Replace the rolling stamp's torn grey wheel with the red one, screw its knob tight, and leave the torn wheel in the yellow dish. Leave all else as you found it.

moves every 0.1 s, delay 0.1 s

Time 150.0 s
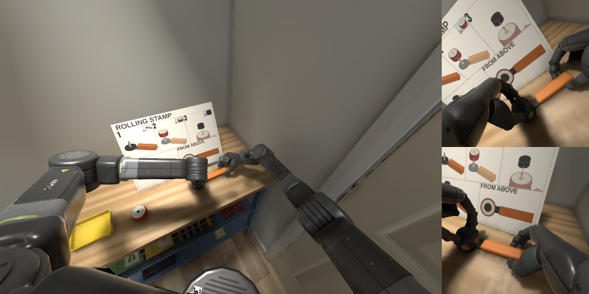C546 R502661367451583473452500588022t516529624i524566625m507566625r489543556l478542550e560601288 L474652352501600500559500419023t515473624i524436625m506434625r490457556l478458551e415589312

Rt501526491i498486496m499489496 L500498497500476501500t501483496m500509497
Rt501525491 Li498508498
Ri498487496 Lt501485496i498507498
Rt501524491m499490496 Lt501488497i499505499m499507498
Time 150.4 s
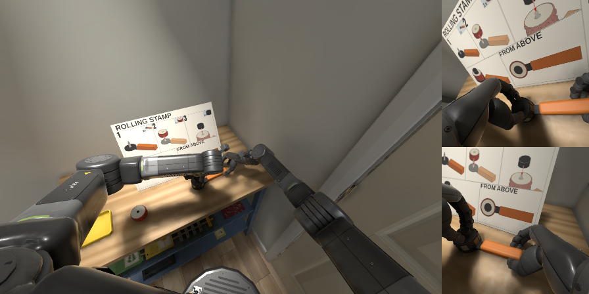C546 R502661367451583473452500588022t516529624i524566625m507566625r489543556l478542550e560601288 L474652351500600501581500441022t515472624i524437625m507435625r490457556l478458551e420592313

Rt501523492i498488496 Lt500493498i500503499m500504499
Lt500499500i501500500m500501500
Lt500501500i500499500m500499500
Lt500501500i500498500m500498500
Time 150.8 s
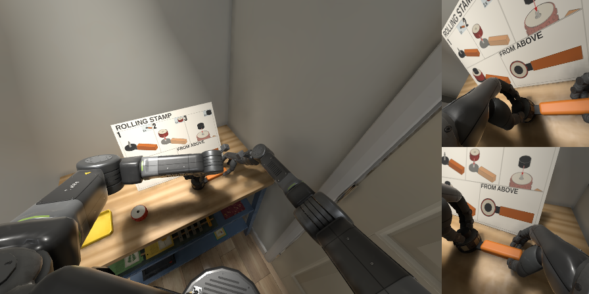C546 R502661367451583473452500588022t515529624i524566625m507566625r489543556l478542550e560601288 L474652351500600500581500441023t516474625i524436625m507435626r490457556l478458551e420592313

Rt502524491 Lt499501500i499498500m500497500
Lt499501500i500497500m500497500
Rt502525491i498487496m499489496 Lt499505500i500493500m500494500r500501502l500501501
Rt502526490i498486495 Lt499506500r500500504l501502505
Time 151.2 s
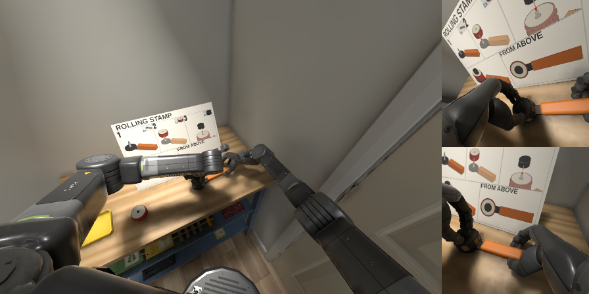C546 R502661367451583473452500588022t515529624i524566625m506566625r489543556l478542550e560601288 L473652351500600500581500441031t515477625i524432626m507431626r490457556l478458551e420592313

Rm499488495 Lt499504500r500501504l500502504
Rt503527490 Lt500500499i499498500r500502506l501502504
Ri498485495 Lr500502505l500501504
Rt503526491i498486496m500489496 Lt500499500r500500503l501501504
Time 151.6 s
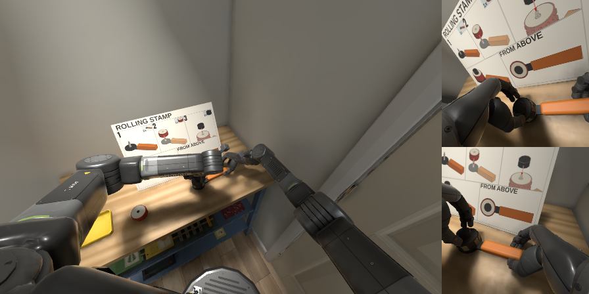C546 R502661367451583473452500588022t515529624i523566625m506566624r489543556l478542550e560601288 L473652351500600500581500441037t515479624i524427626m507427626r490460563l478461556e420592313

Rt503529489i498485495m500487495 L501499500500510500500r500500502l500500503e493493501
Rt503528489 L501499500500530500500r500500502
Rt502522493i499488496m499491497 L500498499500547500500
Rt502518494i499490497m499492497 L500499498500554500500e457477489
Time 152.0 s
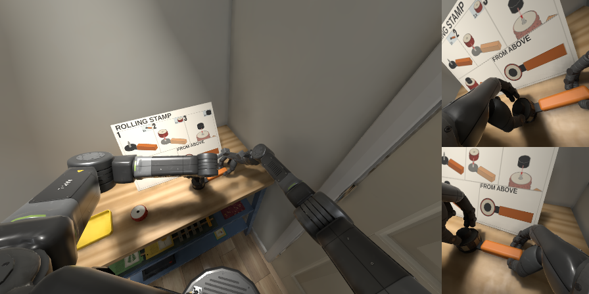C546 R502661367451583473452500588022t515529624i523566625m507566625r489543556l478542550e560601288 L473652351500600500554500416038t515480625i523427626m507427626r490459566l478461559e412587311

L500498498500555500500l501500500
L501499498500555500500
Rt502522493i499489496m499491497 L501499499500554499500e466474485
Rt502523492i499488496 L501498499500554499500
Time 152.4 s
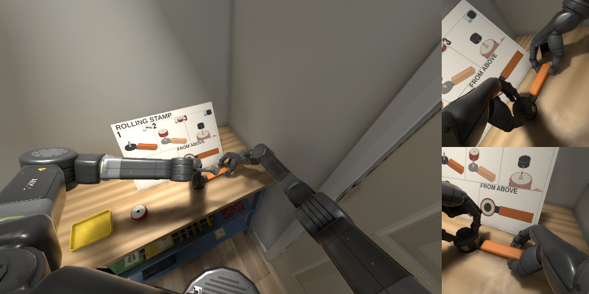C546 R502661367451583473452500588023t515528624i523566625m506566624r489543556l478542550e561601288 L474652351499600499478499403038t515480625i523427626m507427626r490459566l479461559e397577306

Rt503525491i499487496m499490496 L500498499500549499500
Rm500489496 L500498499501539499500
Rt503526491 L501498500501531499500e500476506
L501498499500528499500
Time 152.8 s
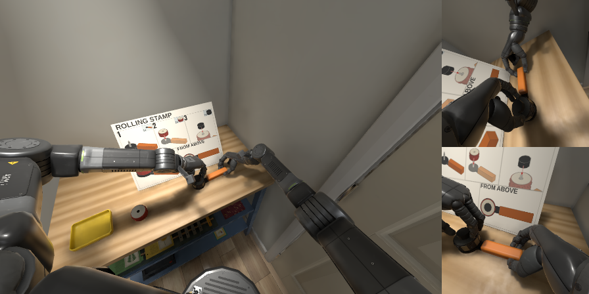C546 R503661367451583473452500588022t515528624i524566625m506566624r489543556l478542550e561601288 L474652351499600500430500428038t515480625i523427626m507427626r490459566l479461559e393570304

L501498500500526499500
Rt502524492i498487496 L500498500500523500500e509482510
Rm499490497 L500498500500520500500
L501499499500520500500e501513499
